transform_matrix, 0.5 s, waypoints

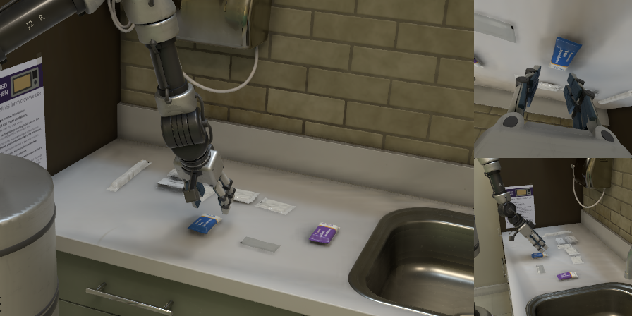R 170 -536 69, 42 -42 -80, 71 71 0, 57. Camera -1269 42 768, 85 -37 -36, -38 -92 5
matrix: -0.570 0.705 0.422 0.170 0.566 0.709 -0.420 -0.536 -0.595 -0.001 -0.803 0.069; gripper: 0.057

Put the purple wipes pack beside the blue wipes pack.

matrix: -0.550 0.701 0.453 0.087 0.541 0.713 -0.446 -0.662 -0.636 -0.001 -0.772 0.082; gripper: 0.062
